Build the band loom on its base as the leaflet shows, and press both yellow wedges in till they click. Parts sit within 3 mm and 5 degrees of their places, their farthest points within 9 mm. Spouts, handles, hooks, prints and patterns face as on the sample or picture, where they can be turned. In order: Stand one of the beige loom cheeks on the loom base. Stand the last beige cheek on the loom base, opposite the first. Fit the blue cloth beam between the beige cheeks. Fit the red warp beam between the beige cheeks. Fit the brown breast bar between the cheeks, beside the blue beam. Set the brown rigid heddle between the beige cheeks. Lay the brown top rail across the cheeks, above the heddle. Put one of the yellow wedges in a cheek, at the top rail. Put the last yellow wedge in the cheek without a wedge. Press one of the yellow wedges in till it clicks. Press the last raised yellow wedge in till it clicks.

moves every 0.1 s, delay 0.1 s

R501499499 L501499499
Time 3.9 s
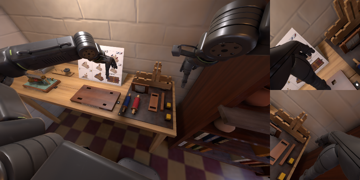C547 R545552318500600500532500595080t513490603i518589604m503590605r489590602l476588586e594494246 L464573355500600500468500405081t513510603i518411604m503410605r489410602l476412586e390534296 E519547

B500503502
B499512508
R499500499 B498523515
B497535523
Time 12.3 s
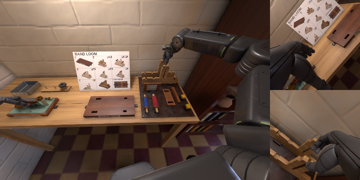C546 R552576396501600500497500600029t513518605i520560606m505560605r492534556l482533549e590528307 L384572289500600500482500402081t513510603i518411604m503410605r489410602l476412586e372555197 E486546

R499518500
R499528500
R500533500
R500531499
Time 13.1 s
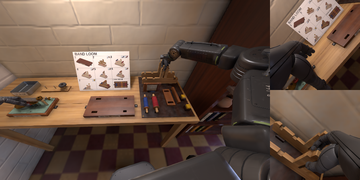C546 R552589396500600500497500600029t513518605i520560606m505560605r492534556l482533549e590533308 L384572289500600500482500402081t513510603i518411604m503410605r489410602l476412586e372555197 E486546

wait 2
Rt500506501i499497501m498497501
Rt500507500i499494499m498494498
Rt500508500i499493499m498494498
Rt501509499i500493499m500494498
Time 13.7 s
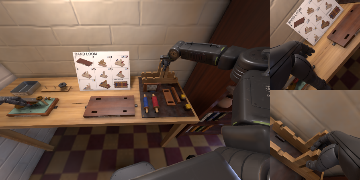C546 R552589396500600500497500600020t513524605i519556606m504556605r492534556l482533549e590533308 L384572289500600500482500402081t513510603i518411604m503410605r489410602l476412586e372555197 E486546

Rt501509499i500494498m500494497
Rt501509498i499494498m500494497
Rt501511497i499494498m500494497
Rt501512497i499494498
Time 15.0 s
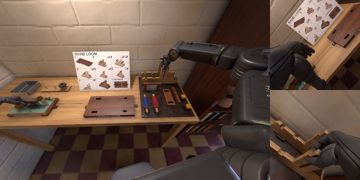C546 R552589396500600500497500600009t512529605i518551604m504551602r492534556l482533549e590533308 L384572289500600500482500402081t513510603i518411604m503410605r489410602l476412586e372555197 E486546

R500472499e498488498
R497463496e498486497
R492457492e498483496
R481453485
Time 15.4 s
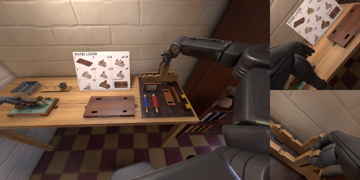C546 R551581396500600500497500600009t512529605i518551604m504551602r492534556l482533549e590529307 L384572289500600500482500402081t513510603i518411604m503410605r489410602l476412586e372555197 E486546

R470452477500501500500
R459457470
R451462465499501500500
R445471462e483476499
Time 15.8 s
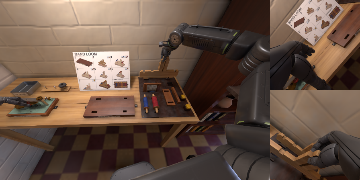C546 R542567390500600500498500600009t512529605i518551604m504551602r492534556l482533549e588522305 L384572289500600500482500402081t513510603i518411604m503410605r489410602l476412586e372555197 E486546

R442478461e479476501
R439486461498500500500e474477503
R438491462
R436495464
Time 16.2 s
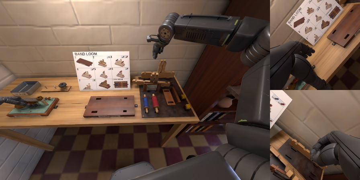C546 R524560378500600499498501600000t511539602i518547603m504546600r492534556l482533549e582515306 L384572289500600500482500402081t513510603i518411604m503410605r489410602l476412586e372555197 E486546

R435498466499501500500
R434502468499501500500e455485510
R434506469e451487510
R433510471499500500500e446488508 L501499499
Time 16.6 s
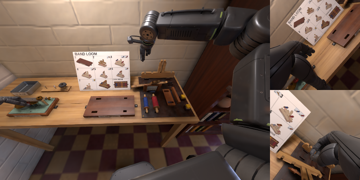C546 R501560367500600498499502600000t511539602i518547603m504547600r492534556l482533549e569510309 L384572289500600500482500402081t513510603i518411604m503410605r489410602l476412586e373555197 E486546

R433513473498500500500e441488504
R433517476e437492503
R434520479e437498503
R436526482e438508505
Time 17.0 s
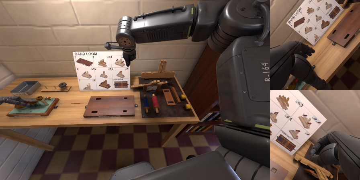C546 R482564360501600496499504600000t511539602i518547603m504547600r492534556l482533549e550507310 L384572289500600500482500402081t513510603i518411604m503410605r489410602l476412586e373555197 E486546

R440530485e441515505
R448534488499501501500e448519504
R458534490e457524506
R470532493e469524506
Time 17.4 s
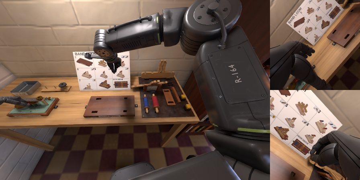C546 R464573355501600496500504600000t511539602i518547603m504547600r492534556l482533549e533512311 L384572289500600500482500402081t513510603i518411604m503410605r489410602l476412586e373555197 E486546

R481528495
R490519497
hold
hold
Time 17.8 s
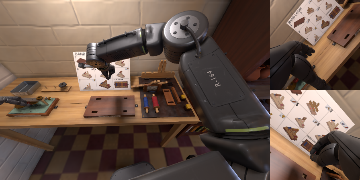C546 R457582354501600495500505600000t511539602i518547603m504547600r492534556l482533549e528517313 L385572289500600500482500402081t513510603i518411604m503410605r489410602l476412586e373555197 E486546

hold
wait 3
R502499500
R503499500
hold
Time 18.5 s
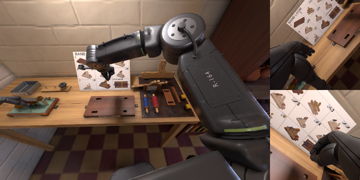C546 R457582354500600495500505600000t511539602i518547603m504547600r492534556l482533549e528517313 L384572289500600500482500402081t513510603i518411604m503410605r489410602l476412586e373555197 E486546

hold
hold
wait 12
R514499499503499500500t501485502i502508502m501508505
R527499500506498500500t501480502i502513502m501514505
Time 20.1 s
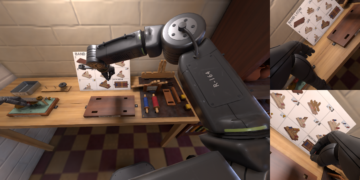C546 R457582354500600495500505600000t512539602i518547603m504547600r492534556l482533549e529517313 L384572289500600500482500402081t513510603i518411604m503410605r489410602l476412586e373555197 E486546

R544498500510498500500t501481502i502512502m501513504
R557498501513497500500e548481498
R566497501517497500500e554480494
R570497501519496501500i500501500e558482492
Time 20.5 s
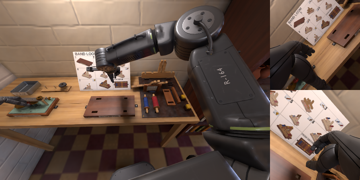C546 R470582355500600506498494600028t513519605i520560605m505560605r492534556l482533549e543511312 L385572289500600500482501402081t513510603i518411604m503410605r489410602l476412586e373555197 E486546

R572498500521496501500e560488491
R572499499522495501500e562495490
R573500499523495500500e563502489
R573501499523495500500
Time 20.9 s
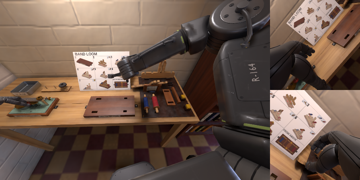C546 R492581357498596529493471595030t513518605i520560605m505561605r492534556l482533549e562509310 L384572289500600501482501402081t513510603i518411604m503410605r489410602l476412586e373555197 E486546

R572503500523495500500e575529489
R571506500522495501500e584548486
R568509500520496501500e585561480
R563513500517497501500e578564473
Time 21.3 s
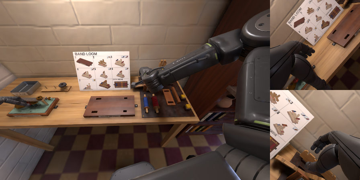C546 R514582358496586551488449585030t513518605i520561605m505561605r492534556l482533549e587520305 L384572289500600501482501402081t513510603i518411604m503410605r489410602l476412586e373555197 E486546

R552517500513498500500e561559472
R540520500509499500500e544549475
R525516500e526533483
R513509500503500500500e513517491
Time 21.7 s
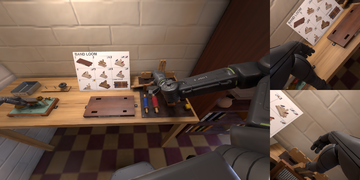C546 R529587358493578562486438577030t513518605i520561605m505561605r492534556l482533549e603536298 L384572289500600500482500402081t513510603i518411604m503410605r489410602l476412586e372555197 E486546

hold
hold
hold
hold
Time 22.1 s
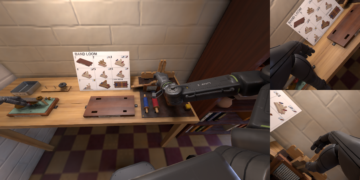C546 R531588358494577563486437576030t513518605i520561605m505561605r492534556l482533549e604538297 L384572289500600500482500402081t513510603i518411604m503410605r489410602l476412586e372555197 E486546

R500506506e498504504
R500513512500501499500e495511508
R499521518e493517511
R499525521e492518512
R499524519e493519510
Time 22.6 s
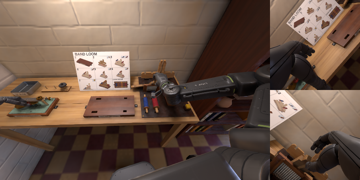C546 R531593362495577563486437576030t513518605i520561605m505561605r492534556l482533549e602542300 L384572289500600500482500402081t513510603i518411604m503410605r489410602l476412586e372555197 E486546

R500520516e495519507
R500513509
hold
hold
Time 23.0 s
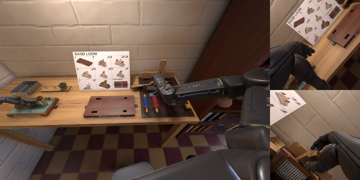C546 R530598367495577563486437576030t513518605i520561605m505561605r492534556l482533549e601546301 L384572289500600500482500402081t513510603i518411604m503410605r489410602l476412586e372555197 E486546

hold
hold
hold
hold
R500499500
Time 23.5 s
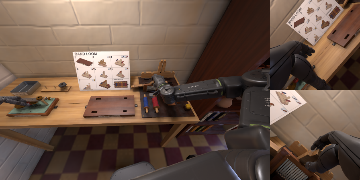C546 R530599367495577563486437576030t513518605i520561605m505561605r492534556l482533549e601546301 L384572289500600500482500402081t513510603i518411604m503410605r489410602l476412586e372555197 E486546

hold
hold
R500500499
hold
hold
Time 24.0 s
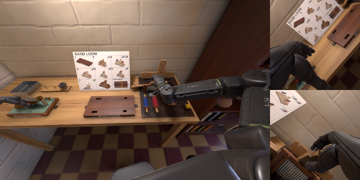C546 R530599367495577563486437576030t513518605i520561605m505561605r492534556l482533549e601546301 L384572289500600500482500402081t513510603i518411604m503410605r489410602l476412586e372555197 E486546

hold
hold
hold
hold
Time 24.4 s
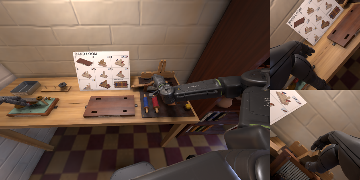C546 R530599367495577563486437576030t513518605i520561605m505561605r492534556l482533549e601546301 L384572289500600500482500402081t513510603i518411604m503410605r489410602l476412586e372555197 E486546

hold
hold
Rr500500499
Rt500508500i498497500m498497501
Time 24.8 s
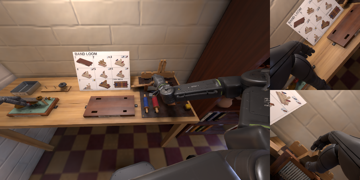C546 R530599367495577563486437576030t513518605i520561605m505561605r492534556l482533549e601546301 L384572289500600500482500402081t513510603i518411604m503410605r489410602l476412586e372555197 E486546

Ri499494499m498494498
R501499499t500508500i499494499m499494498
Rt501509499i500494498m500494497
Rt501509499i500494498m500494497
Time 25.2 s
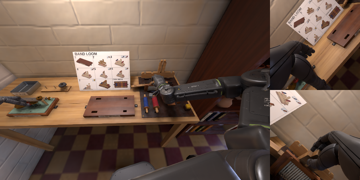C546 R530599367495577563486437576014t513527605i519554604m504554603r492534555l482533549e601546301 L384572289500600500482500402081t513510603i518411604m503410605r489410602l476412586e372555197 E486546

Rt502509499i500494498m500494497
Rt501510498i499494498m500494497
Rt501512497i499494498
Rt500512497m500494497
Rt499513496
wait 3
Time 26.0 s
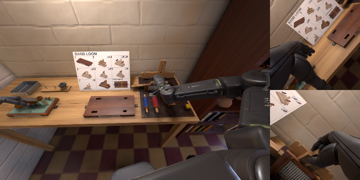C546 R530599367495577563486437576009t513530605i518552603m503552602r492534555l482533549e601546301 L384572289500600500482500402081t513510603i518411604m503410605r489410602l476412586e372555197 E486546

R501499500499500500500
R500496504497500500500
R500493508493500499500e500495500
R499488515488500499500e500492500
R499485520484500498500
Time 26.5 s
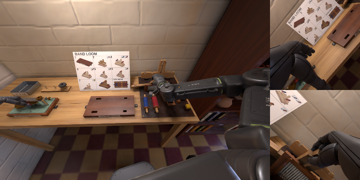C546 R530598369496581558486442580009t513530605i518552603m503552602r492534555l482533549e601545301 L384572289500600501482501402081t513510603i518411604m503410605r489410602l476412586e372555197 E486546

R498483526480500498500
R497482530478500498500
R497482533476500498500
R497483535475500498500
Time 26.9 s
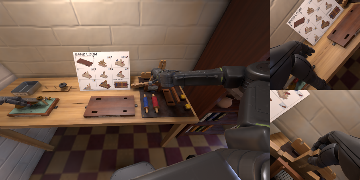C546 R529593378498592538485462591009t512530605i518552603m503551602r492534555l482533549e597539304 L384572289500600501482501402081t513510603i518411604m503410605r489410602l476412586e373555198 E486546

R497483536475500498500
R497483537476500498500
R498481535477500498500e458480521
R498478532479500499500e458485520
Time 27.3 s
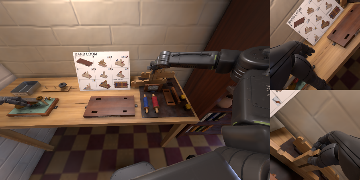C546 R529589388501599512484488598009t512530605i518552603m503551602r492534555l482533549e587531309 L384572289500600500482500402081t513510603i518411604m503410605r489410602l476412586e372555197 E486546

R501475524483500499500
R504475517488500500500
R505481509
hold
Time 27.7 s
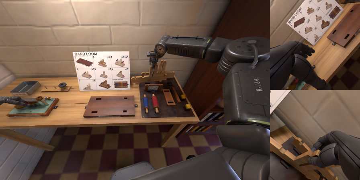C546 R529582395502600496484504599009t512530605i518552603m503551601r492534555l482533549e578528313 L384572289500600500482500402081t513510603i518411604m503410605r489410602l476412586e373555197 E486546

hold
R501498499
hold
hold
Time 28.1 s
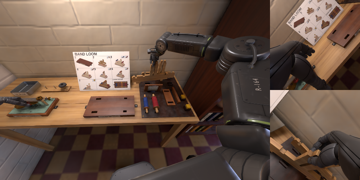C546 R530581395502600496484505599009t512529605i518552603m503551601r492534555l482533549e578528313 L384572289500600500482500402081t513510603i518411604m503410605r489410602l476412586e373555197 E486546

R501491492
R501482485
R499471475
R496464467500501500500
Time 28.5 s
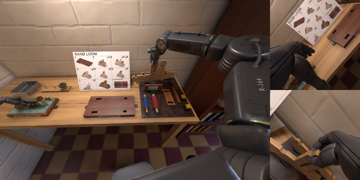C546 R529577392502600496484504599009t512529605i518552603m503551601r492534555l482533549e580526311 L384572289500600500482500402081t513510603i518411604m503410605r489410602l476412586e373555197 E486546

R486460460499502500500e509476485
R477459455e503473486
R464463453499502500500e494473490
R454469454499502500500e485475495
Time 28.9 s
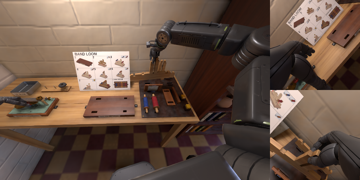C546 R523565379502600496486505599009t512529605i518552603m503551601r492534555l482533549e583518307 L384572289500600500482500402081t513510603i518411604m503410605r489410602l476412586e372555197 E486546

R446478458499502500500e475477501
R440486462499503501500e466479505
R437494466e459482508
R434501469499503501500e453486509
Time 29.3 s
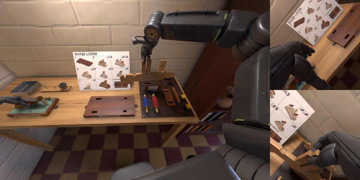C546 R503560366501600495489505599009t512529605i518552603m503551601r492534555l482533549e574512308 L384572289500600500482500402081t513510603i518411604m503410605r489410602l476412586e373555197 E486546

R433507472e448490510
R433512475499502501500e444495510
R434517478499502501500e441499510
R435521481500502501500e440504509
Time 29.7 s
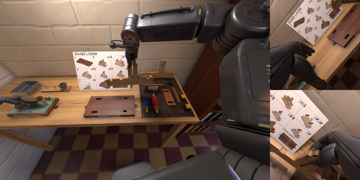C546 R485563359501600494491506599009t512529605i518552603m503551601r492534555l482533549e558509311 L384572289500600500482500402081t513510603i518411604m503410605r489410602l476412586e373555197 E486546

R437527483500502501500e440510508
R440531485500502501500e441514506
R448534488
R458534491500501501500
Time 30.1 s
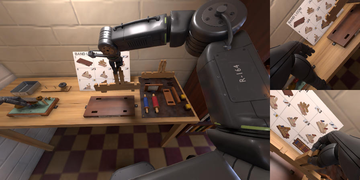C546 R464573354500600493494507600009t512529605i518552603m503551601r492534555l482533549e540512313 L384572289500600500482500402081t513510603i518411604m503410605r489410602l476412586e373555197 E486546

R470531493500501501500
R481527496
R490518497
hold
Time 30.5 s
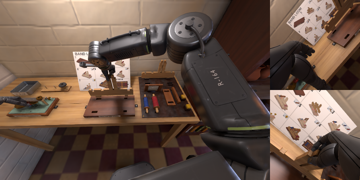C546 R457581353500600493494507600009t512529605i518552603m503551601r492534555l482533549e531518314 L385572289500600500482500402081t513510603i518411604m503410605r489410602l476412586e373555197 E486546

hold
hold
hold
R502500500500500501500
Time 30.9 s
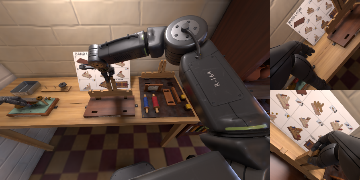C546 R457582353500600493494507600009t512529605i518552603m503551601r492534555l482533549e531518314 L385572289500600500482500402081t513510603i518411604m503410605r489410602l476412586e373555197 E486546

R502502500
R502504500
R502506499500500501500
R502507499
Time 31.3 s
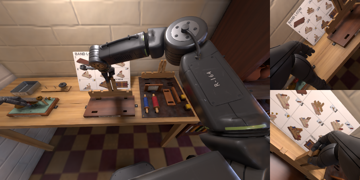C546 R457584353499600493494507600009t512529605i518552603m503551601r492534555l482533549e531519314 L384572289500600500482500402081t513510603i518411604m503410605r489410602l476412586e373555197 E486546

R501507499
R501508499
R501509499
hold
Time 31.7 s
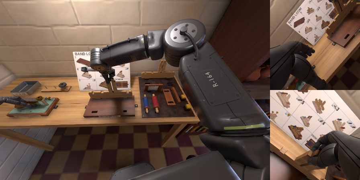C546 R457586353498600493494507600009t512529605i518552603m503551601r492534555l482533549e531520315 L384572289500600500482500402081t513510603i518411604m503410605r489410602l476412586e373555197 E486546

hold
hold
hold
R501507499
R501511499e497503500
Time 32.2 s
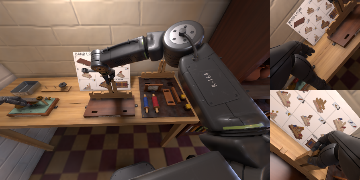C546 R457587354498600493494507600009t512529605i518552603m503551601r492534554l482533549e531521315 L384572289500600500482501402081t513510603i518411604m503410605r489410602l476412586e373555197 E486546

R501515499
R501517499
R501517499
R501516500
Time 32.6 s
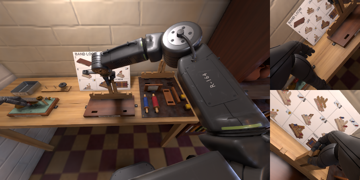C546 R457590354498600493494507600009t512529605i518551603m503551601r492534554l482533549e530522316 L384572289500600501482501402081t513510603i518411604m503410605r489410602l476412586e373555198 E486546

hold
hold
R501506500
R501500500r500500503
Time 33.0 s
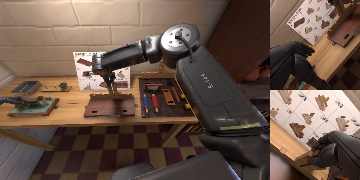C545 R456591354499600494494506600009t512528606i518550603m503549600r492534551l482533549e529522316 L384572290500600501482501402081t513510603i518411604m503410605r489410602l476412586e372555199 E486546

R501499500
Rr500500502
hold
hold
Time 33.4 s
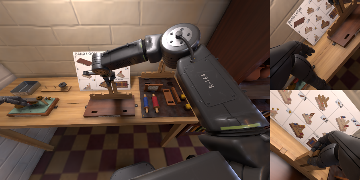C546 R457590354499600493494507600009t512528606i518550603m503550601r492534552l482533549e530522315 L384572289500600500482500402081t513510603i518411604m503410605r489410602l476412586e373555197 E486546

Rt500507498i500498499m500498499r500500501
Rt500499500i500499500m500499500r500501500
Ri500501500m500501500r500501500
Rt500499500i500502500m500502500r500499500
Rt500498500i500503500m500502500r500499500
Rt500497499i500503500m500503500
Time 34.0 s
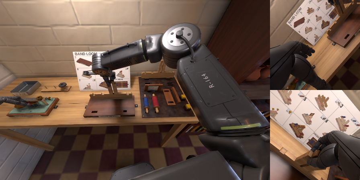C546 R457590354498600493494507600013t512526606i518552603m503552601r492535552l482533549e530522315 L384572289500600500482500402081t513510603i518411604m503410605r489410602l476412586e373555197 E486546

Rt500496499
Rt500498500i500499500m499500500
Ri500498500m500498500r500500501
Ri500496500m500496500
